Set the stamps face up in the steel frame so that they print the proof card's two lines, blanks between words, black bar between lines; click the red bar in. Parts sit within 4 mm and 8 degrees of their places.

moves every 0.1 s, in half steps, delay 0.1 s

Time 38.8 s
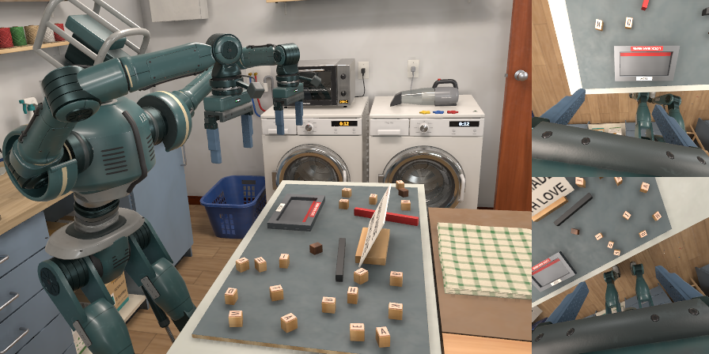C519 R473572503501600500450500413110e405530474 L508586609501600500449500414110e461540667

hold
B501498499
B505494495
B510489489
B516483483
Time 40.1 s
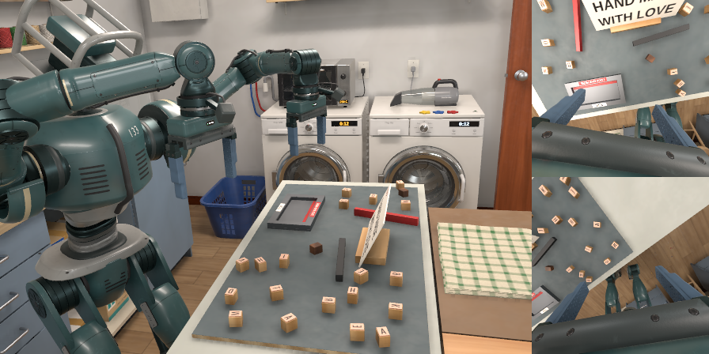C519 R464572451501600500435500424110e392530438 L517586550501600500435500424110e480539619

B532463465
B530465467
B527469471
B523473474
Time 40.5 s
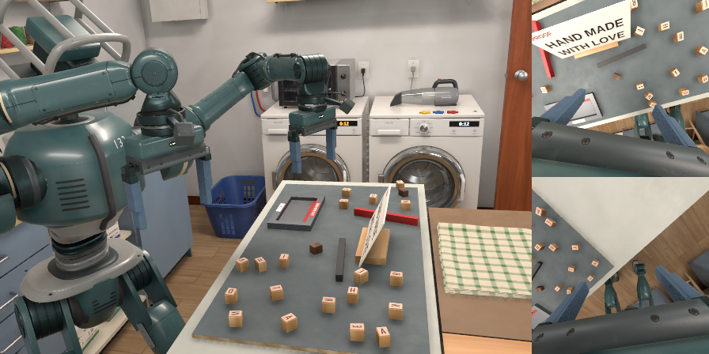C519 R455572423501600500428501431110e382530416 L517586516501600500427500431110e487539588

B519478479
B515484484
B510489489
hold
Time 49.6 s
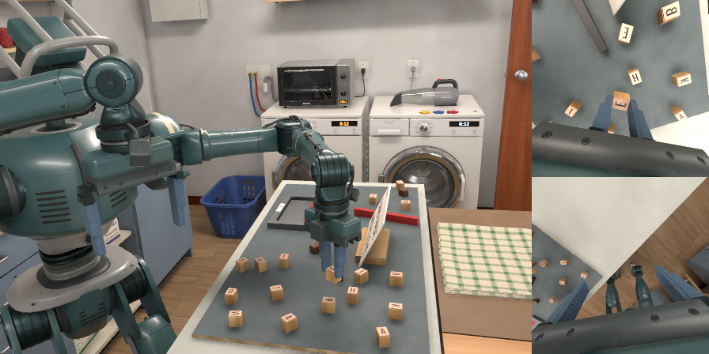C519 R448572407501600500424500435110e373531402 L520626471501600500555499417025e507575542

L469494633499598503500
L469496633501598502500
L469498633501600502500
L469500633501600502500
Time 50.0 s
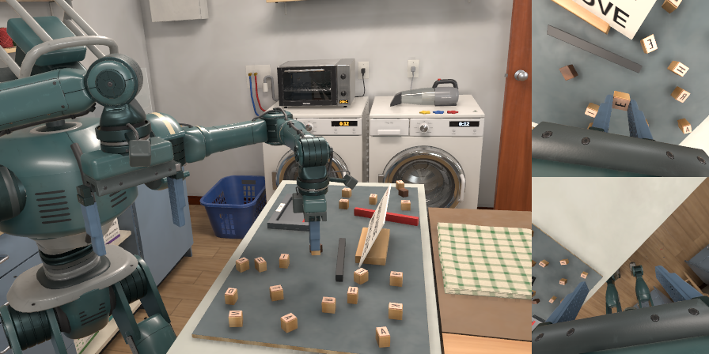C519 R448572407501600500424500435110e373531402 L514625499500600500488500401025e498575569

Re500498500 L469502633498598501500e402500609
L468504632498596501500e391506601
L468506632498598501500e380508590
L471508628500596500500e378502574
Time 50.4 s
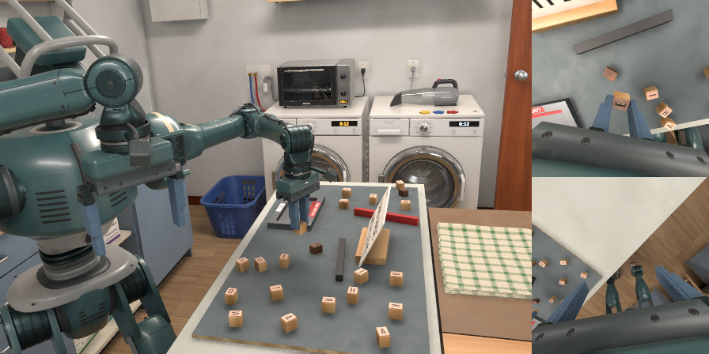C519 R448572407501600500424500435110e373530402 L507626527500600499427499432025e478575593

L471508628500594500500e373504561
L473508626500592500500e375506547
L474508619500590500500e384504533
L478508600502576499500e403500521
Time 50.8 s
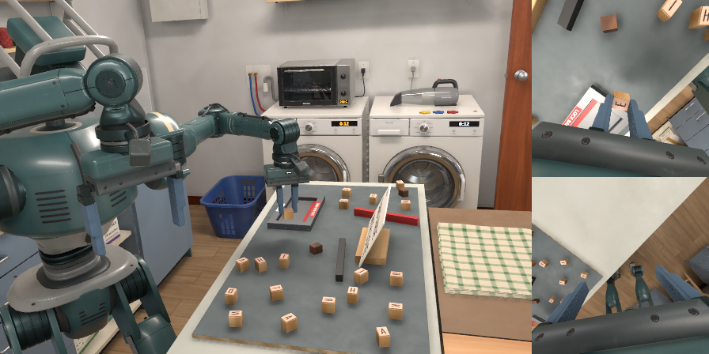C519 R448572407501600500424500435110e373530402 L501628553500600499400500492025e452576606

L482506577502558499500
L490504547500536500500
L496502523500520500500
L499502509
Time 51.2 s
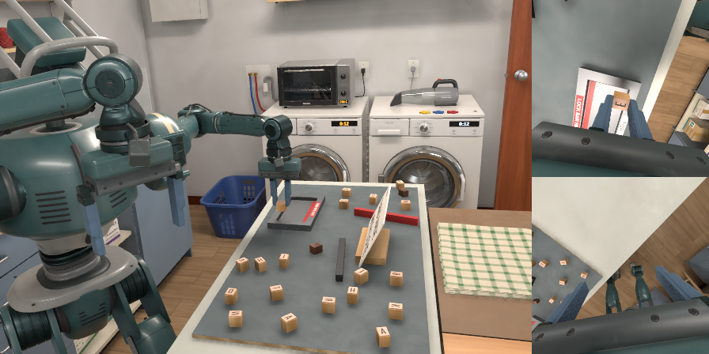C519 R447572407501600500424500435110e373531402 L498629567500600500404500528025e436576609

hold
L500500500500500500500
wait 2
L500512504
L500526511
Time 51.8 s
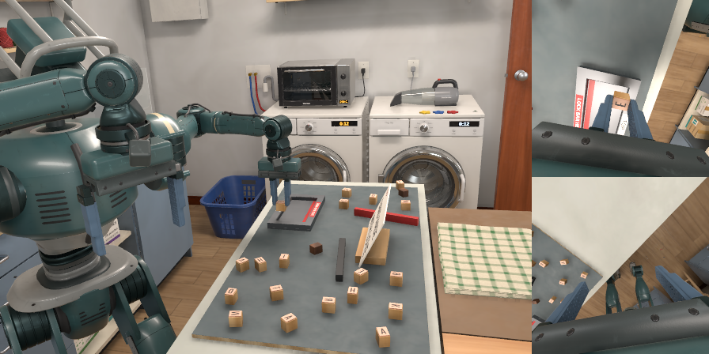C519 R448572407501600500424500435110e373531402 L498629568500600500405500530025e435576609

L498532507
L499532498
L499530496e500508500
L499526498e500510500
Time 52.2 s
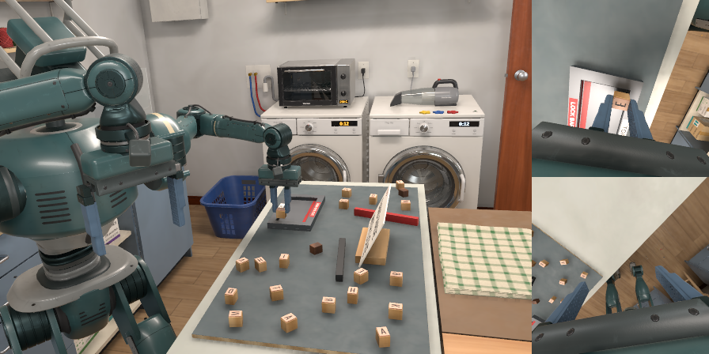C519 R448572407501600500424500435110e373531402 L498636569500600500405500530025e435576609

L499518496e500508500
L498510494
hold
L497502499500500500510
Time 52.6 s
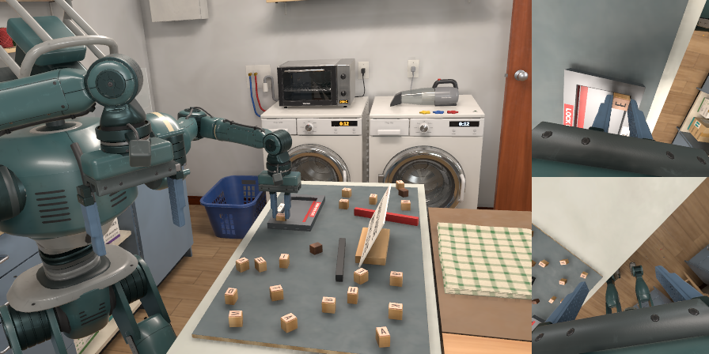C519 R448572407501600500424500435110e373530402 L498639568500600500405500530025e435578609

L497500499500500500506
L500500500
hold
L500498500
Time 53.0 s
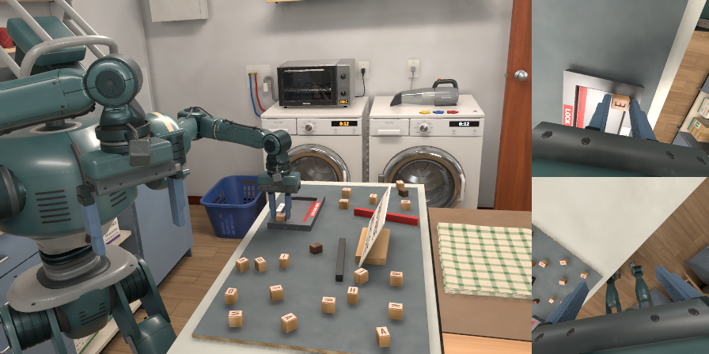C519 R448572407501600500424500435110e373530402 L498639568500600500404500530031e435578609

L500480500
L500462500
L503464490500504500500
L509478478500510500505
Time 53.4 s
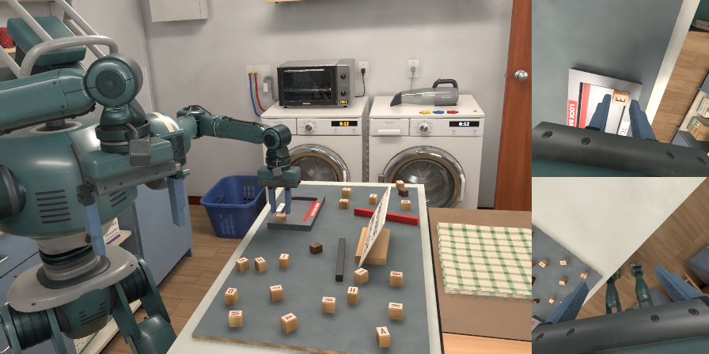C519 R448572407501600500424500435110e373530402 L498634568500600500405500530031e435577609

L517488453500520500500e545504496
L523488431500530500500e567506492
L529488406498540501500e595500481
L531488390498548501500e611496471
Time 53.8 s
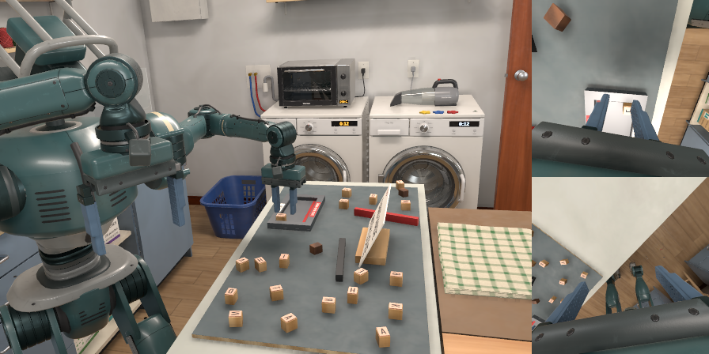C519 R448572407501600500424500435110e373530402 L501631557500600500411500545036e444577608

L528490381500550500500e620500457
L521490379500550500500
L507492378500550500500
L496494375498552501500
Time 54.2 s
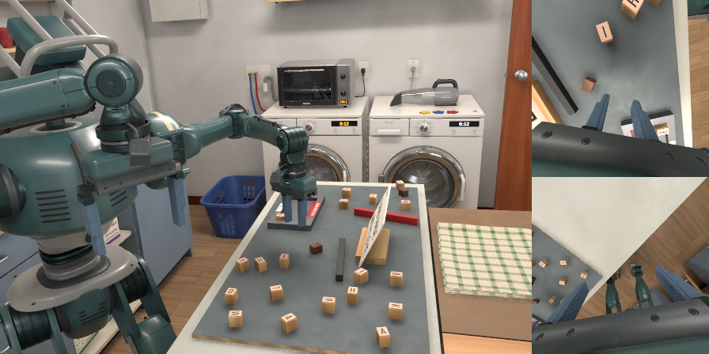C519 R448572407501600500424500435110e373530402 L506629532500600501433499574036e468576600

L479498377498552501500
L464500383498550501500
L446502392498550501500
L433504395498552501500
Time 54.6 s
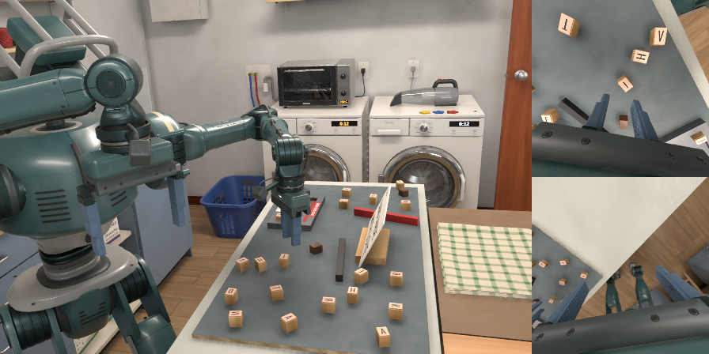C519 R448572407501600500424500435110e373530402 L501628507500600500464499593036e488574583

L421508404500552500500
L413510411500550500500
Re498500501 L412510420498548501500e545496393
L413508428498546501500
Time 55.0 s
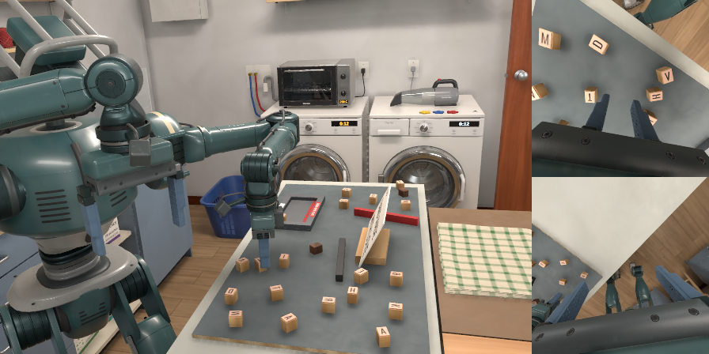C519 R448572407501600500424500435110e373530402 L484630487500600501501499600036e502575562

L427506442498538501500
L443506455498530501500
L464504473498518501500
L482502487498510501500
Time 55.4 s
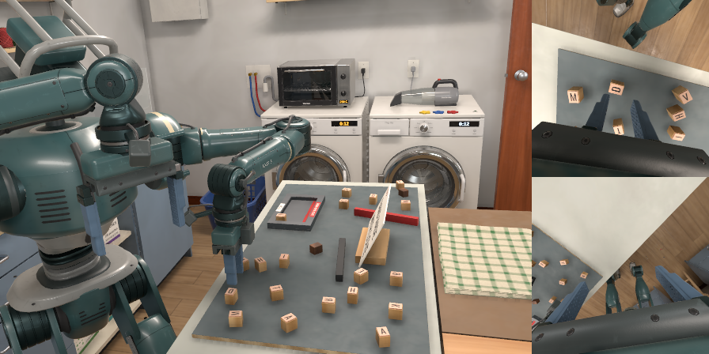C519 R448572407501600500424500435110e373530402 L470631476500600500526500596036e507574542

L494502496
hold
L500500500
hold
L500502500
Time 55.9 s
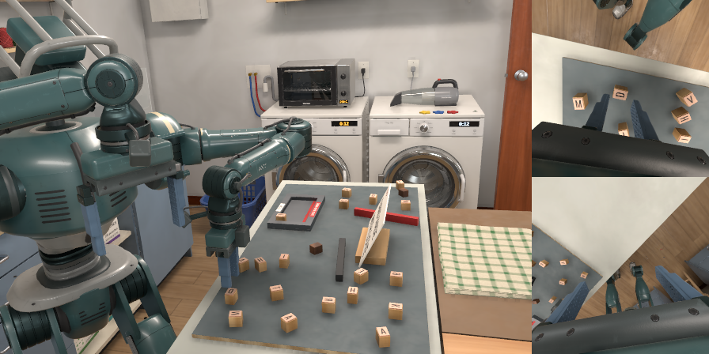C519 R448572407501600500424500435110e373530402 L468632475500600500529500596036e507575539

L500518500
L500534500
L500540500
L500534500
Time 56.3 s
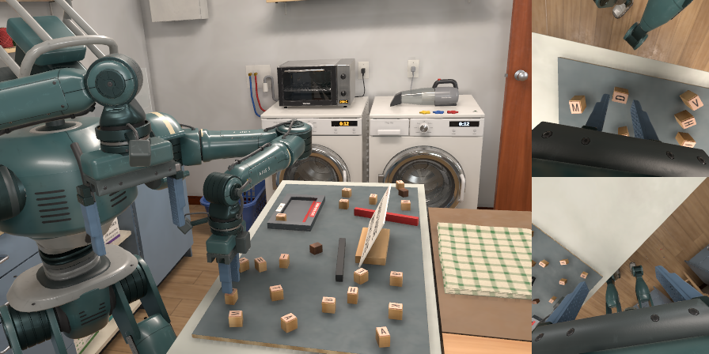C519 R448572407501600500424500435110e373530402 L468636475500600500529500596036e507576539

L500522500
L500512500500502500483
hold
hold
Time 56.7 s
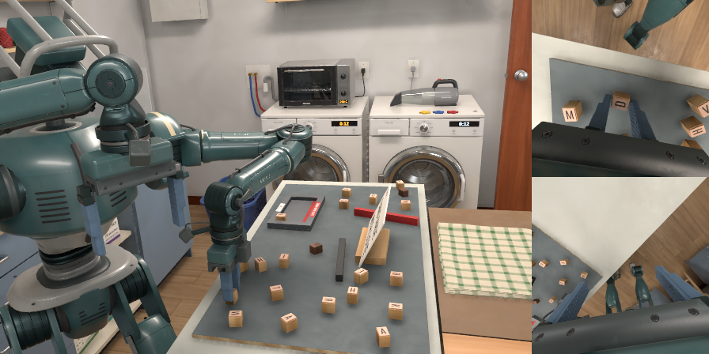C519 R448572407501600500424500435110e373530402 L468640474500600500529500596026e507579539

hold
L500498500
L500478500500500500493
L502454499500498500504e500476500
L508448505500494500500e500472511
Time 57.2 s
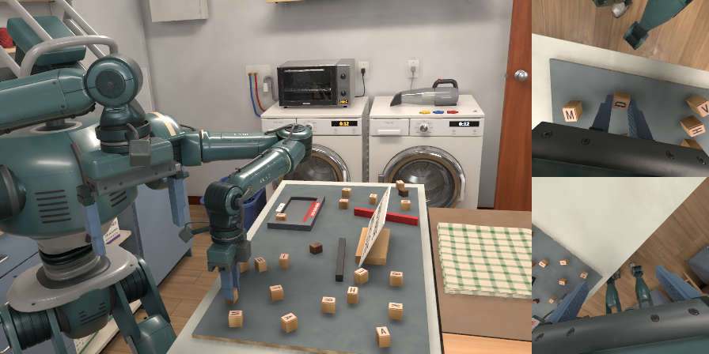C519 R448572407501600500424500435110e373530402 L468639474500600500530500596025e507578539

L519458516500490500500
L541470534500482500500
L561478550502470499500
L579484568502460499500
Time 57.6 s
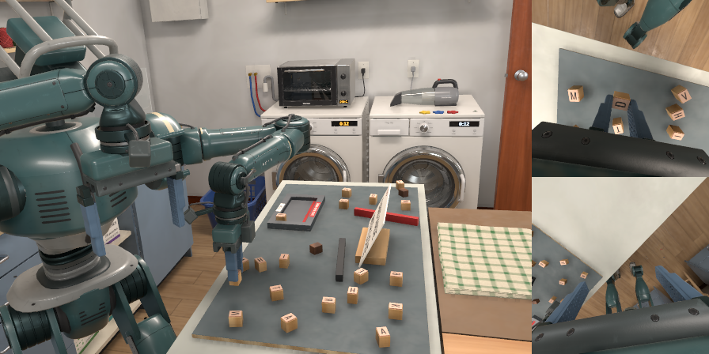C519 R448572407501600500424500435110e373530402 L472630478500600500522500598025e507574546

L591490583500452500500
L591492594500450500500
L589492601502448499500
L581494608502450499500
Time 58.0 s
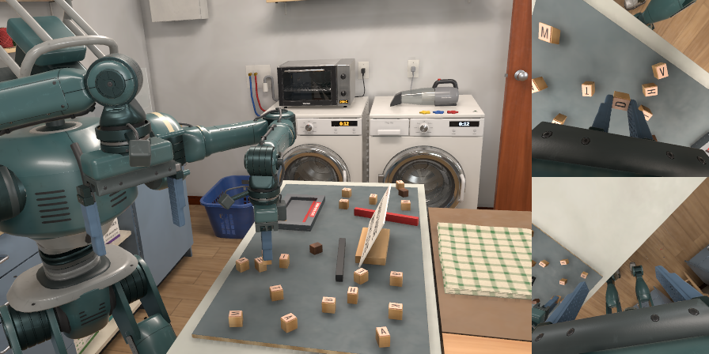C519 R448572407501600500424500435110e373530402 L490627494500600499490501599025e498574570

L568498613502450499500
Re500500500 L554500621502450499500e415508586
L540500628502448499500e406512580
L521504629502448499500e401510572
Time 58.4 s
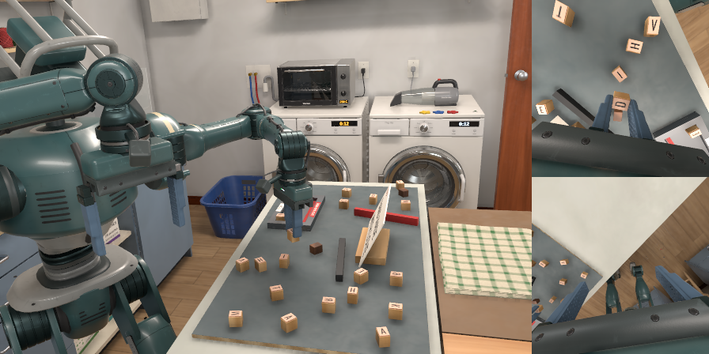C519 R448572407501600500424500435110e373530402 L505626518499600500455500589025e482575590

L507506632502448499500e394506564
L493508635502450499500e384506556
L484510634502450499500e379506548
L476512629502450499500e383506536
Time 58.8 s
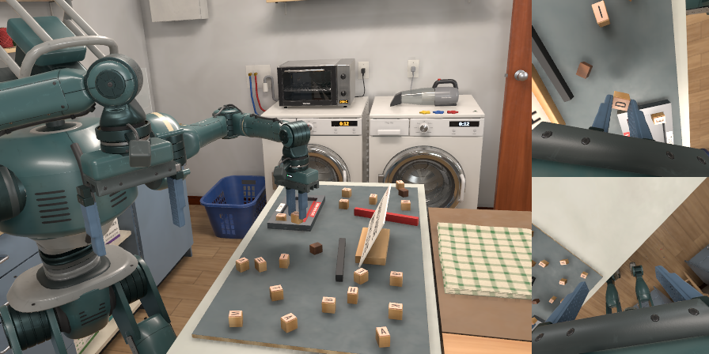C519 R448572407501600500424500435110e373530402 L508628546500600500425500566025e459577604

L472510618500454500500e395502522
L475508597500462500500e416504510
L480506576502470499500e440502505
L487506545502482499500
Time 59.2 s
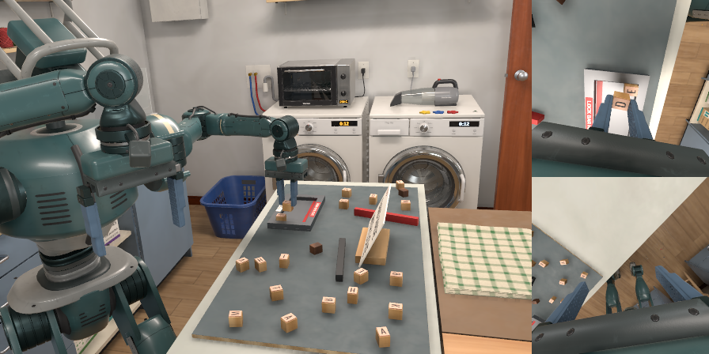C519 R448572407501600500424500435110e373530402 L502630570500600499408500538025e437578609

L494504524501490502500
hold
hold
L500500500
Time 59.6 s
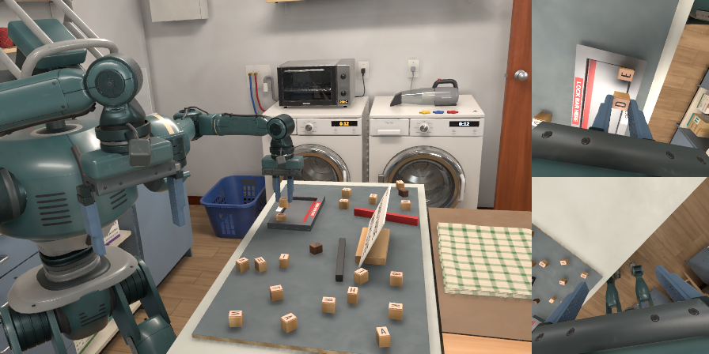C519 R448572407501600500424500435110e373531402 L501631577499600500404500530025e433578609

hold
L499502498
L496508489
L494514479497500499500
L495522481
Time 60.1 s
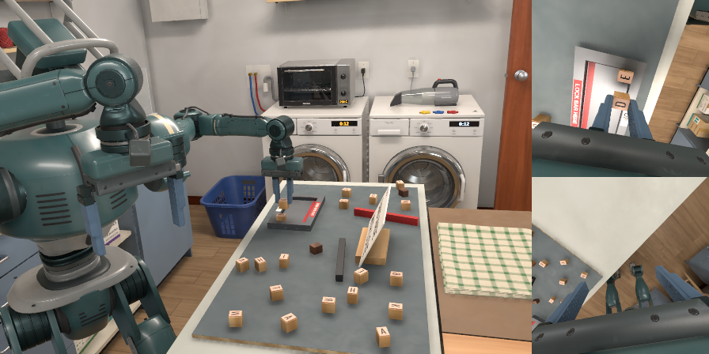C519 R448572407501600500424500435110e373531402 L500632576500600500405500530025e433578609

L496530489
L498530494
L499524496
L499516496
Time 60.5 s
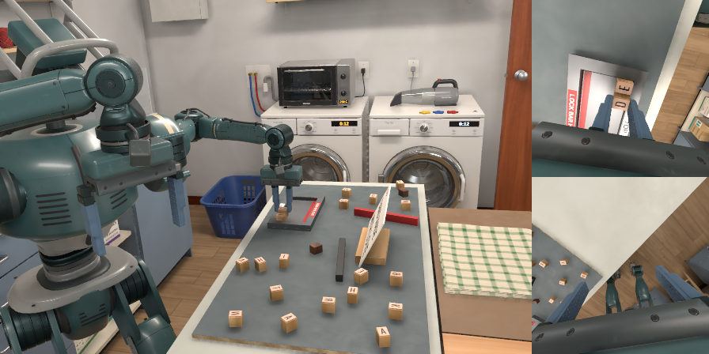C519 R448572407501600500424500435110e373531402 L500637573500600499405500530025e433579609

L497510497
L497506497
L497502499500500500510
L499500498501500502506
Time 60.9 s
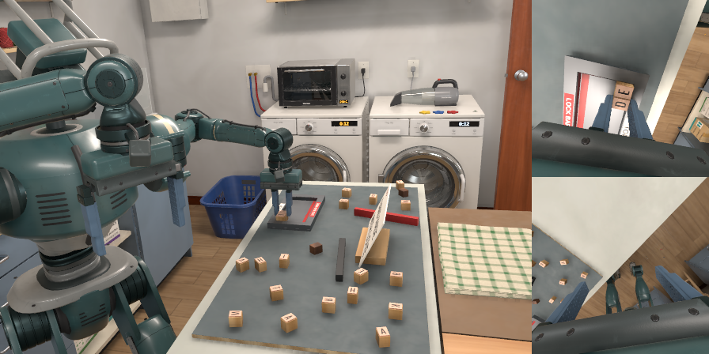C519 R448572407501600500424500435110e373531402 L499639573500600499405501530025e433579609

L500500500
hold
L500498500
L500480500e498502501
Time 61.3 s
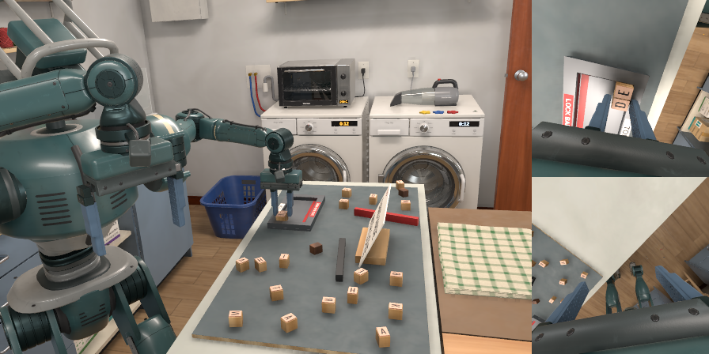C519 R448572407501600500424500435110e373531402 L499639573500600499405500530031e433579609

L499462498e496498501
L500464489500498500500e503496501
L500478477500494500505e511494500
L501488451500490500500e531500497
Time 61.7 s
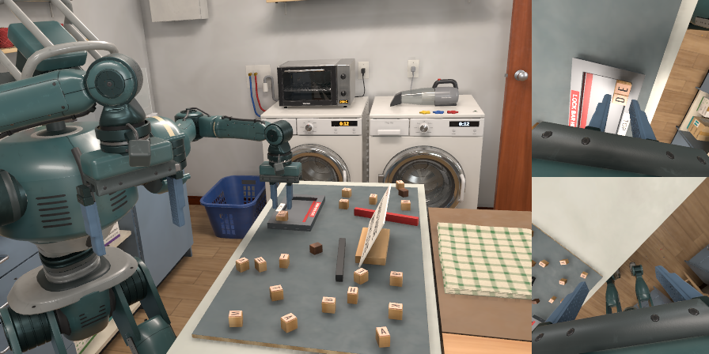C519 R447572407501600500424500435110e373532403 L499633571500600499404500529031e433579609

L500488425500486500500e549502494
L501488401500482500500e571502490
L499488385500478500500
L501490378501476502500
